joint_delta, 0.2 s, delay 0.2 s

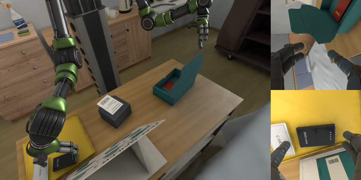R joints 36 25 72 -39 -89 -102, 490 -601 869, 1 0 -100, 43 90 1, 108, tips 0 -63 146, 12 63 147, -12 62 147. L joints 23 17 101 28 -108 -73, 608 255 1034, 48 -79 -38, -14 36 -92, 48, tips 0 33 146, 12 -32 147, -12 -32 146. Torso joints 669. Base. Camera 867 -492 1430, -52 46 -72, 71 70 -8

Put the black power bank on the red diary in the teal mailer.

R496501450498535532490t500504500i500497500m500498500 L499500499499500501501t500500499i500500500m500501500 B500500500
